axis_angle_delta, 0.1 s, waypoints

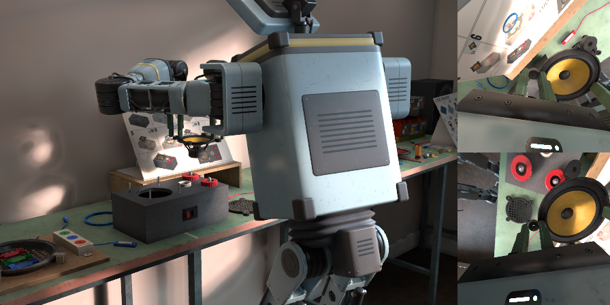R 366 111 250, 0 0 -100, 70 71 0, 21. L 470 218 248, 0 0 -100, -71 -71 0, 21. Base. Camera -1195 875 576, 87 -45 -22, -46 -89 0

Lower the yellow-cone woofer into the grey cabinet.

right position: 0.0 0.4 0.2; rotation: 0.59 0.62 -0.51 0.3; gripper: 0.0
left position: 0.3 0.4 0.3; rotation: 0.57 -0.74 0.35 0.6; gripper: 0.1
base: 0.0 0.0 0.0
